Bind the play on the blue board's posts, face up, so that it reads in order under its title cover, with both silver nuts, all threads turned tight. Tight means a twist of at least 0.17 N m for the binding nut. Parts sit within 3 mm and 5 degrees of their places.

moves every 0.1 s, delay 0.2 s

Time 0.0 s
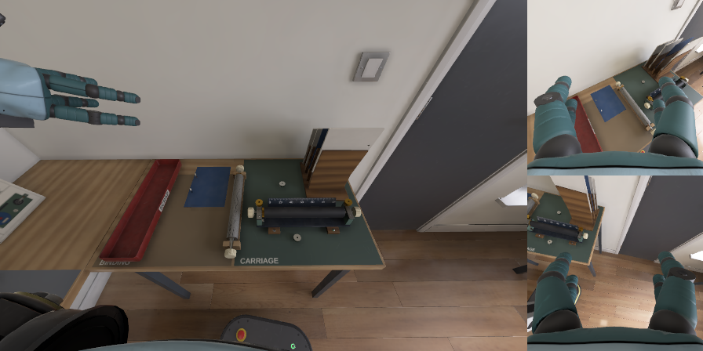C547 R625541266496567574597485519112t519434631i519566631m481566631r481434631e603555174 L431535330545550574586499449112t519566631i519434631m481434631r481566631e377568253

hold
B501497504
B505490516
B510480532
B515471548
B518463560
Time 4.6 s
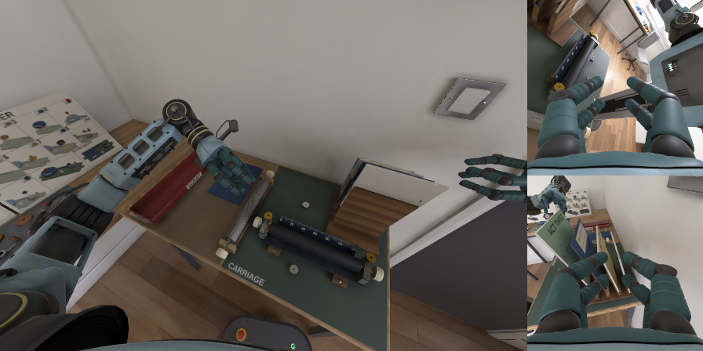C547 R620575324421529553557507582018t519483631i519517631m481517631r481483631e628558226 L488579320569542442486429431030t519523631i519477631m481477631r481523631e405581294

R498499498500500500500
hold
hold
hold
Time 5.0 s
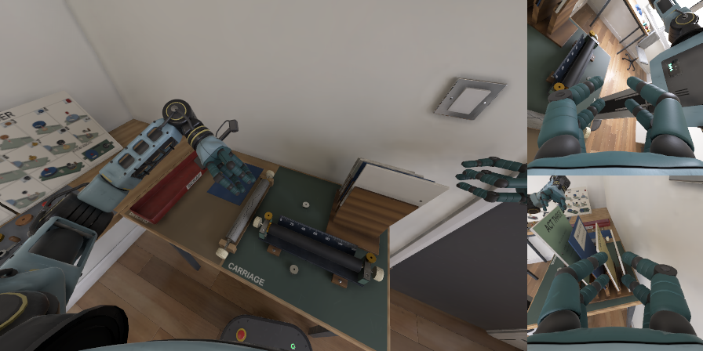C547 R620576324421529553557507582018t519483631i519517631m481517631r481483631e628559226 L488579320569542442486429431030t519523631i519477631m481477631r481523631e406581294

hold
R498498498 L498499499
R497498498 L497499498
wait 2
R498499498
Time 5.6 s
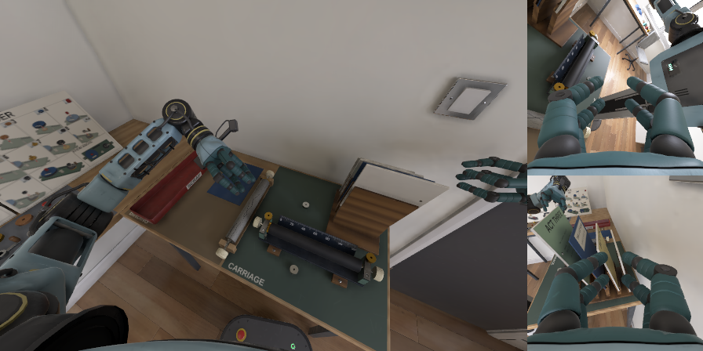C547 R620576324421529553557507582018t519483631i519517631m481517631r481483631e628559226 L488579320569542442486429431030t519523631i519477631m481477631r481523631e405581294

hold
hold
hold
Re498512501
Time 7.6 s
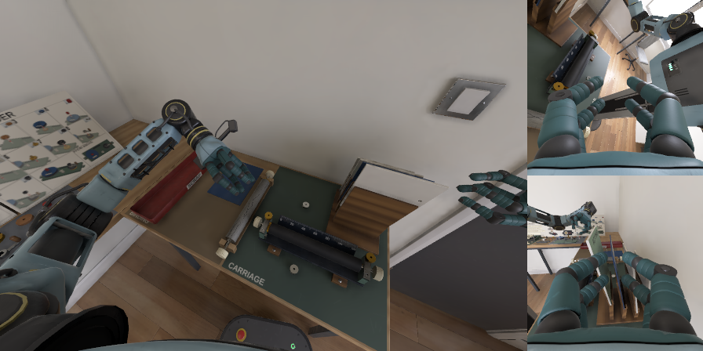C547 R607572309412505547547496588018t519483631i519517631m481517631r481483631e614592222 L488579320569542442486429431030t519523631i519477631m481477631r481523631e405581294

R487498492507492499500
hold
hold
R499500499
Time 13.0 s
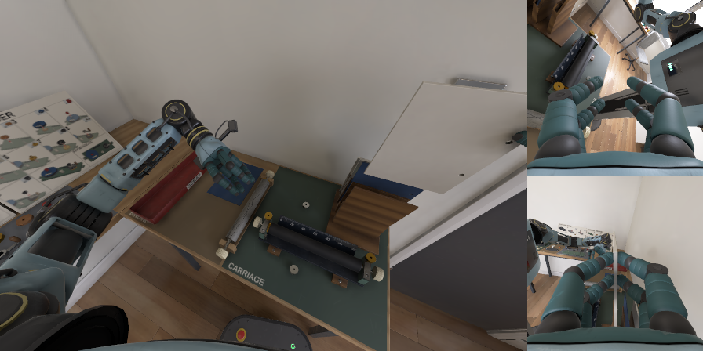C547 R585526300409501542541480589000t519493630i519508631m481507630r481493630e621581226 L488579320569542442486429431030t519523631i519477631m481477631r481523631e405581294

R467494495526497472500e508476503
R466502493527496470500e506479502
R465509491527494469500e505481500
R466515490526491469500
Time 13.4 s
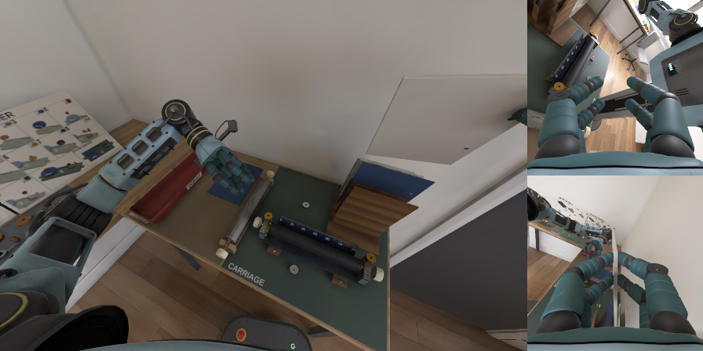C547 R576520300410514541529451582000t519493630i519508631m481507630r481493630e625571228 L488579320569542442486429431030t519523631i519477631m481477631r481523631e405581294

R466521488524487469500
R466526487522483470500
R468531486520477472500
R470535486518472475500t500521488i500466475
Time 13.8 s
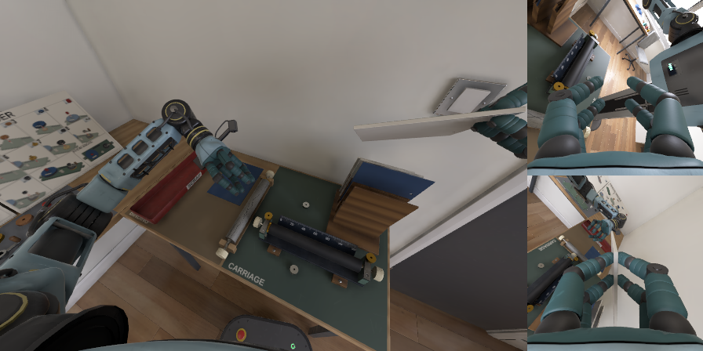C547 R564525297415535540497422562000t519493630i519508631m481507630r481493630e627564228 L488579320569542442486429431030t519523631i519477631m481477631r481523631e405581294

R473538486515467480500e501489512
R476540488512464486500
R478540490510461491500
R480540493508459495500
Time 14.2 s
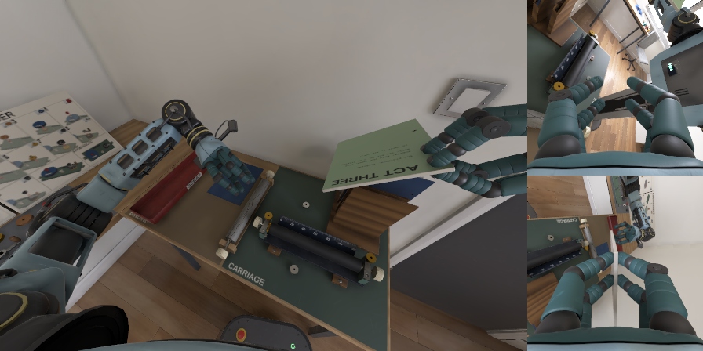C547 R554538292419554524456418536000t519493630i519508631m481507631r481493630e628557228 L488579320569542442486429431030t519523631i519477631m481477631r481523631e405581294

R481538494507458499500
R481537495506459502500e479529545
R480536495506462505500e478526537
R481533495506467505500
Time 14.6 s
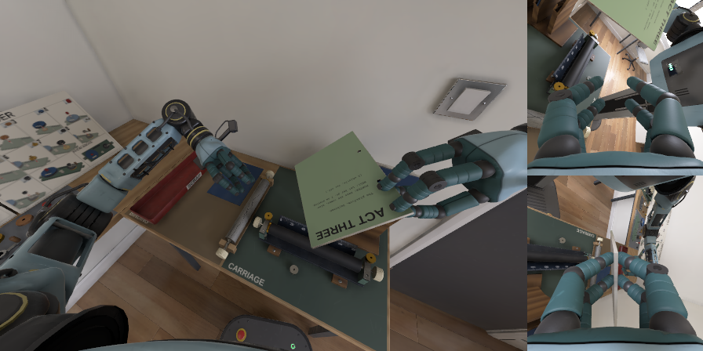C547 R546552289420559490441419501000t519493630i519508631m481507631r481493630e624568244 L488579320569542442486429431030t519523631i519477631m481477631r481523631e405581294

R482528495505475504500
R485521495504483503500
R491512496503491501500
hold
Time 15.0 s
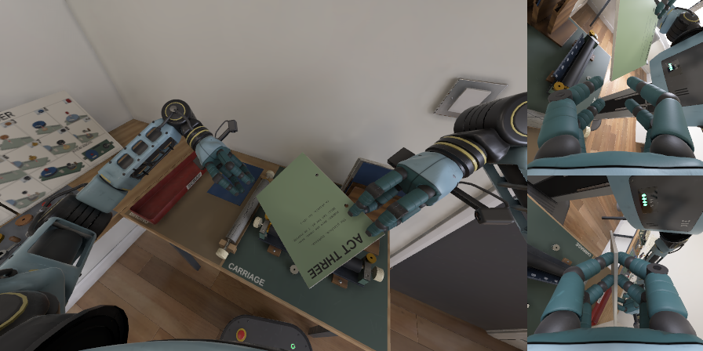C547 R540564287427556461451417473000t519493630i519508631m481507631r481493630e616576256 L488579319569542442486429431030t519523631i519477631m481477631r481523631e405581294

hold
hold
L503503495501500498500
L506506490502500495500
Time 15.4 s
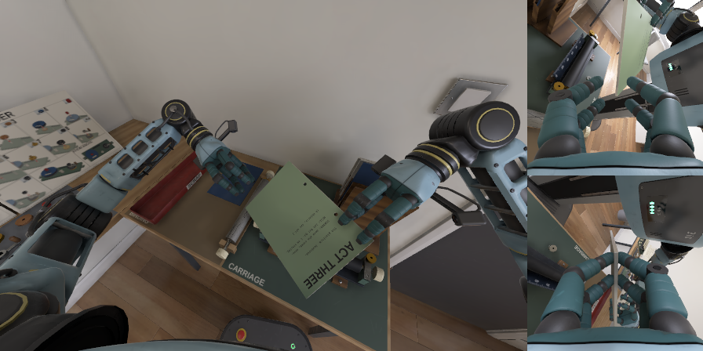C547 R538567286430556456454417467000t519493630i519508631m481507631r481493630e614578258 L488579319569542442486429431030t519523631i519477631m481477631r481523631e405581294

Rt500520489m500467475 L511508482502500494500
L513506477502499495500
R499499498500500501500 L515503474
L515501474
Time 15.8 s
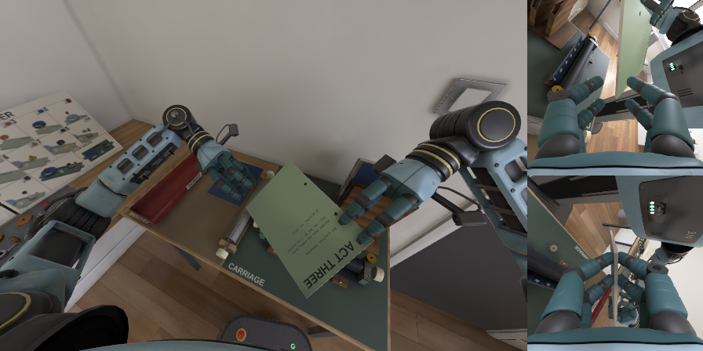C547 R538567286430556457454417467000t519493630i519508631m481507630r481493630e614578258 L489581317571540442483431430030t519523631i519477631m481477631r481523631e404583292

L514499475
L511498479
L507498486
hold
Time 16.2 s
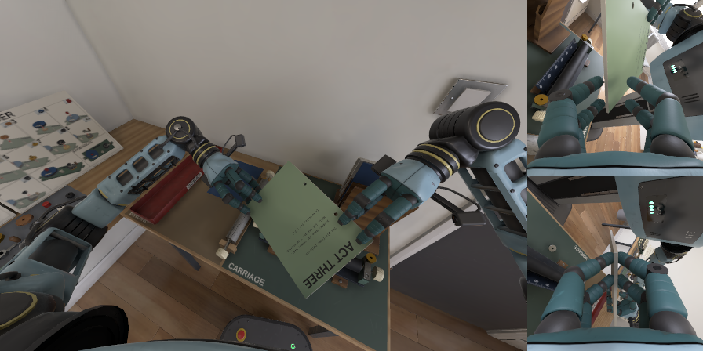C547 R538567286429556456455417467000t519493630i519508631m481507630r481493630e614579258 L495582308572540443482432429030t519523631i519477631m481477631r481523631e403585289

L500499497
hold
hold
Lt500486499i500506501m500506501r500492500
Lt500482496r500486496
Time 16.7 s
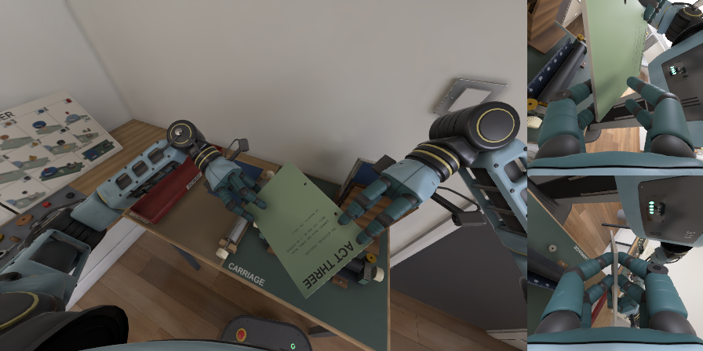C547 R538567286429556456455417467000t519493630i519508631m481507630r481493630e614579258 L497582305572539443482432429030t519523631i519477631m481477631r481523631e402585288

Lt500482496i500507501m500507501r500486496
Lt500483494i500508500m500508500r500486495
Lt500488496i500508500m500509499r500487494
Lt500491496i500509499m500509498r500487493
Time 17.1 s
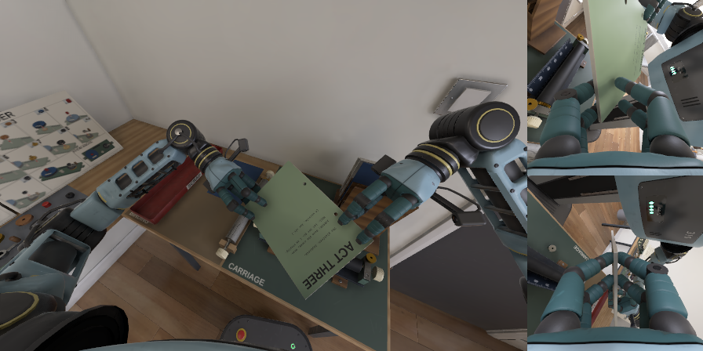C547 R538567286429556456455417467000t519493630i519507631m481507631r481493630e614579258 L497582305572539443482432429006t519505628i519482632m481483632r481511628e402585288

Lt500487493i500510498m500511498r500488493
Lt500482489r500488492
L500500499500500500500t500481488r500488492
Lt500481486r500489492
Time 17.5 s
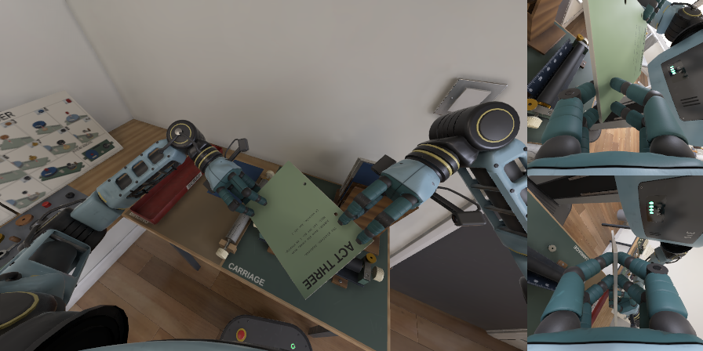C547 R538567286429556456455417467000t519493630i519507631m481507630r481493630e614579258 L497581305572539443481432429000t519500627i519484634m481485633r481500624e403586288

L500500499t500480484r500489492
R500499499 Lm500512496r500489492
hold
Rt500515492i500473482m500473482r500526483
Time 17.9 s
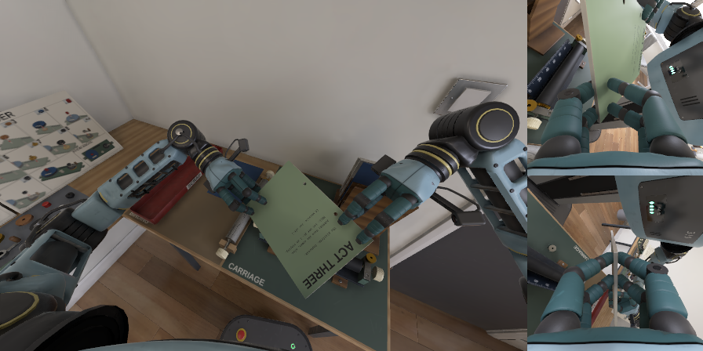C547 R538567286429556456455417467000t519493630i519507631m481507630r481493630e614579258 L497581305572538443480432430000t519497625i519482634m481483634r481496621e403586288

Rt500505498i500490496m500490496r500509496
Rt500499500i500501500m500501500r500499500
Rt500497500i500503500m500503500r500497500
Rt500496500i500505500m500505500r500496500
Rt500493500i500508500m500508500r500493500
Rt500493500r500493499
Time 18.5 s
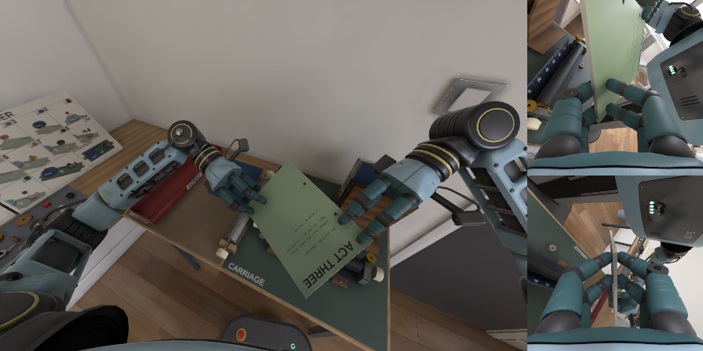C547 R538567286429556457455417467003t519490631i519509631m481509631r481490631e614579258 L497581305572538442480432430000t519495624i519481634m481481634r481494620e403586288

Rt500494500r500494499
Rr500496499
hold
R501499499t500503499i500496499m500496499r500504499
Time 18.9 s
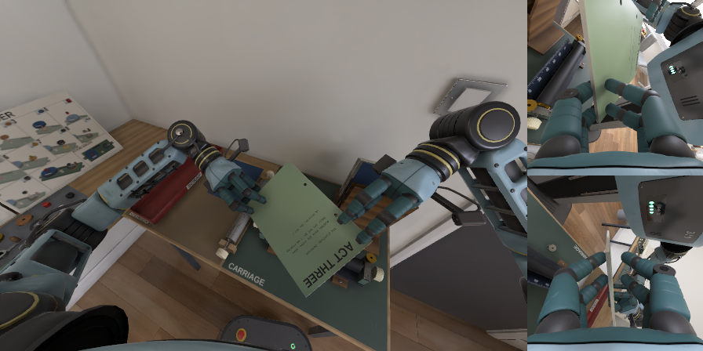C547 R538567286429556457455417467019t519481631i519516631m481516631r481482631e614579258 L497582305572539443480432430000t519494623i519481634m481481634r481494619e403586288

R506495503t500508498i500489496m500489496r500512497
R513489507t500514496i500482493m500482493r500519494
R521484511499502500500t500514495i500482492m500482492r500520492
R528481511498505500500t500507497i500491496m500491496r500512495 L499501500500499500500
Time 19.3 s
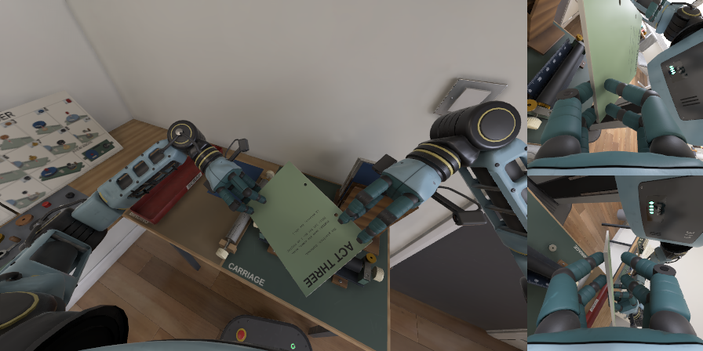C547 R538567286429556457455417467017t519481631i519514630m481514630r481482630e614578258 L497581305572539443480432429000t519493623i519480634m481481634r481494619e403586288

R539483508498514498500t500494503i500514506m500513505r500491504 L497506506498496499500t500504503r500500501
R549487504498523497500i500515506r500491504 L493512513495492496500t500513509i500518495m500514496
R553494500499530497500m500512504 L490517520491487494500t499518511r500499500
R552498497500532498500e530464421 L488520524488483492500t499516509i500514496r500496498
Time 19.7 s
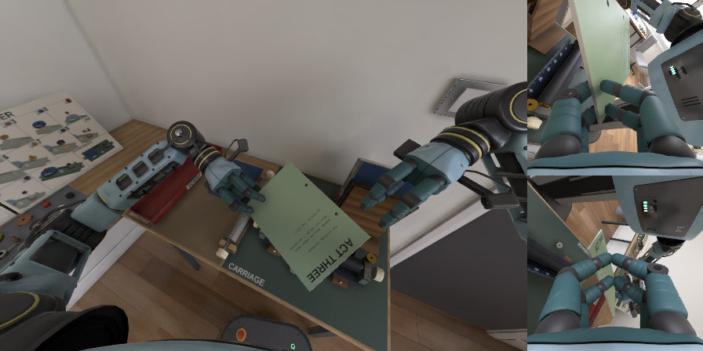C547 R548561291427555460453417471000t519489628i519504626m481505627r481491628e617575256 L496582305573538444481432430000t519490620i519477635m481481634r481493619e402586287

R546502497501529499500i500503500e521462424 L487520524487481491500t499507503i500508497m500515495r500494496
R537503498501524500500r500499500e508481446 L488517521487482492500t500496497i500502499r500490493
R530504500500519501500e497515472 L490514517488484493500
R528505501499518502500e492533484 L492512516489485494500
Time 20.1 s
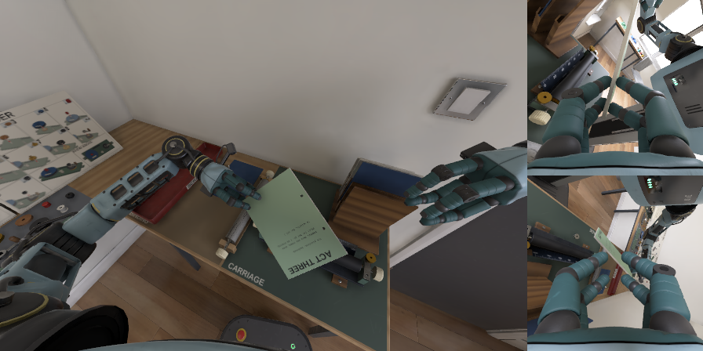C547 R566560292418556489444417491017t519483631i519516631m481517631r481483631e627564232 L493588314585524454487424436004t518509632i519489633m481482634r481497621e398589281

R531507502499519503500 L493512516489484494500
R542511505498524508500 L491513518485479494500i500503499r500496497
R553517508496529513500 L488515522481473492500i500505499r500493495
R558523514491529520500 L487517524478469492500i500506499r500490492
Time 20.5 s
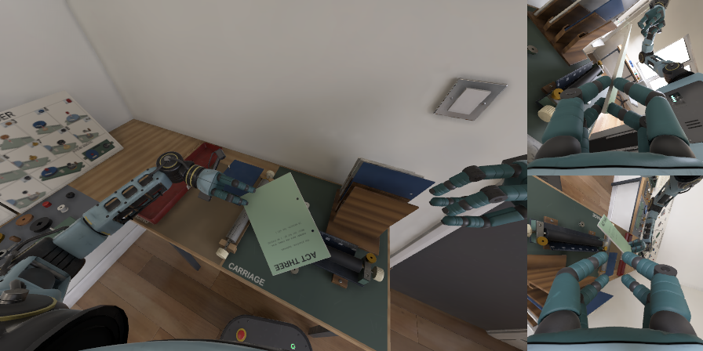C547 R577561293417555509446416504018t519483631i519517631m481517631r481483631e625571223 L490593321594512469492417445002t518505629i519487633m481482634r481496621e395591274

R556527519487526525500 L487517526477466493500i500507498
R548529525483521529500 L488516526476466495500i500507498e488498469
R540531528480516531500 L488515526476465496500e489495473
R530531530477511531500 L488515525477465497500e490494477
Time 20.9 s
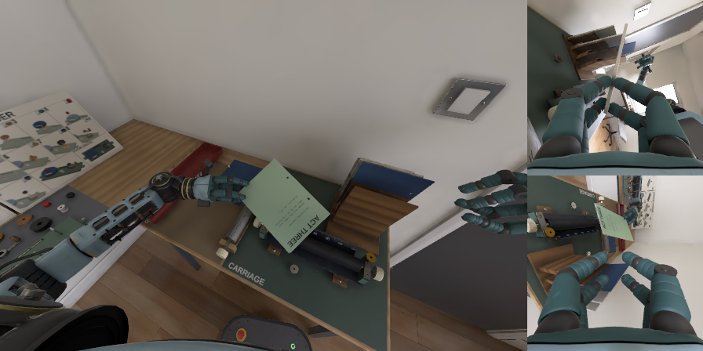C547 R596567298414539533469409526018t519483631i519517631m481517631r481483631e619585219 L486598330600500502500406466001t518505629i519488633m481481634r481496621e392593264

R523530531474508530500 L488516525478464498500e490492484
R516530532472506529500 L489516525478464500500e490488496
R511530534470505527500 L490518525478464502500
R506530535469504526500 L491520525479464503500
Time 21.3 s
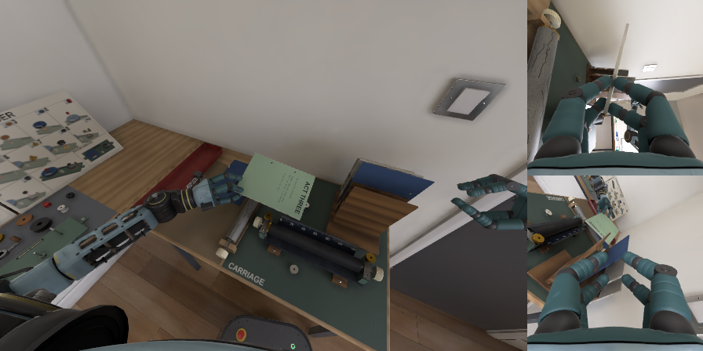C547 R608577309409515540508415552018t519483631i519517631m481517631r481483631e619586223 L482604340590503543505400495001t518505629i519488633m481481634r481496621e388591255

R503530535468503524500 L490523524481465504500e500486530
R501529534468503521500 L490528519483468506500e509501525
R500527532470504518500 L493531513486474506500e515514518
R502521526476505513500 L497530505490484505500e515518509
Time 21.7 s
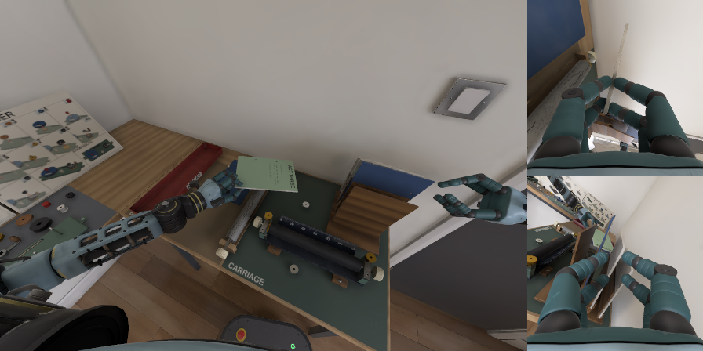C547 R612587320409501541534446577018t519483631i519517631m481517631r481483631e618586235 L478611350564520574504403523001t518505629i519488633m481481634r481496621e385584261

R504515519483505508500 L500525501495492502500e512516503
R503508511491504504500 L500515499e507510499
R501504504496502501500 L500507499500499500500
R499501501
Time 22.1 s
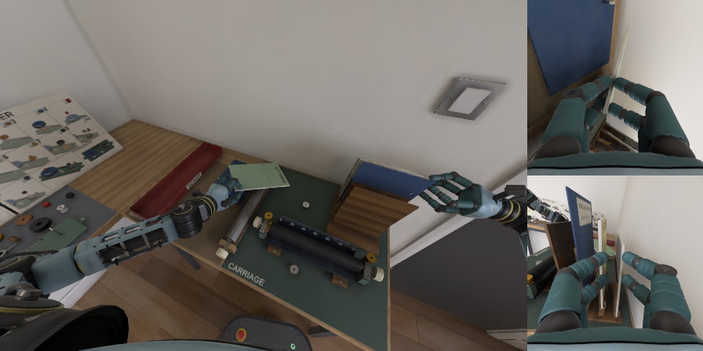C547 R614595330411498546545479587018t519483631i519517631m481517631r481483631e615587245 L476622354544534583503407536001t518505629i519488633m481481634r481496621e389589265

hold
hold
hold
hold
hold
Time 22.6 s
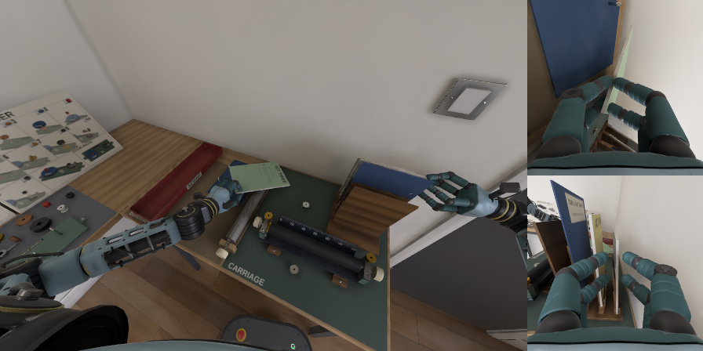C547 R614596332412499548547482586018t519483631i519517631m481517631r481483631e615586246 L476624354543534583503407537001t518505629i519488633m481482634r481496620e390590265

R498498498 L500498499
hold
hold
R499499499
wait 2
